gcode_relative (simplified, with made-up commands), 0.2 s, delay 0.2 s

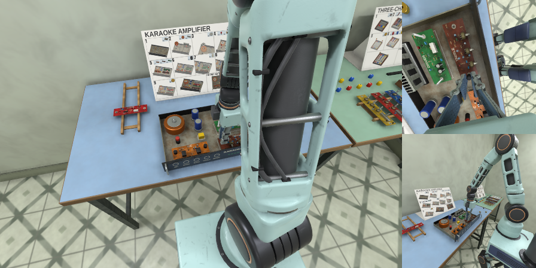R 369 -45 67, 0 0 -100, -100 -1 0, 13. Base. Camera -9 120 644, 58 -12 -81, -21 -98 0

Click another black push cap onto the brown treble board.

G91 G1 X0.0 Y-0.1 Z-3.3 A0.0 B0.0 C0.0 S0.0
